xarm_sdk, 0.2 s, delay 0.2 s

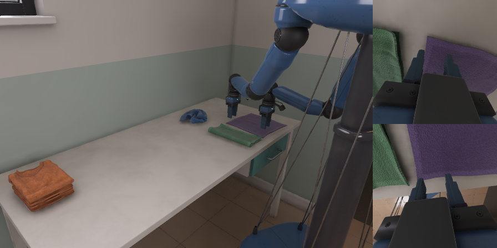R 415 -13 862, 0 0 -100, 46 -89 0, 40. L 621 83 861, 0 1 -100, 46 -89 -1, 41. Base. Camera -730 958 1484, 85 -35 -40, -38 -93 2
right.set_servo_cartesian([414.6, -12.8, 861.8, -180.0, 0.2, 27.3])
right.set_gripper_position(365)
left.set_servo_cartesian([621.3, 83.2, 861.4, -179.5, -0.1, 27.4])
left.set_gripper_position(369)
base.move(0.0, 0.0, 0.0)

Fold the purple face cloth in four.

right.set_servo_cartesian([410.6, -0.9, 854.1, -180.2, 0.3, 23.7])
right.set_gripper_position(292)
left.set_servo_cartesian([620.2, 86.6, 854.1, -179.7, -0.1, 26.9])
left.set_gripper_position(297)
base.move(-0.4, 1.0, 0.1)
